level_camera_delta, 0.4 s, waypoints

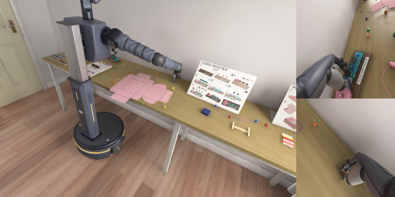R 313 708 1296, 0 100 0, 27 0 96, 5, tips 15 36 124, 24 53 126, 6 57 126, -10 42 59, -22 40 54. L -375 661 1754, -2 100 0, -99 -1 -11, 28, tips 16 -25 124, 23 -68 125, 6 -68 124, -10 -42 60, -22 -40 53. Base. Camera 723, 5 59 81, 100 -8 0

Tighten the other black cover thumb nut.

R500500500500500500495t501507498i499497499m500496498r501499501l500500500 L503500497500430499502t499501500i500499501m500499501r500502504l501501506 B500500500
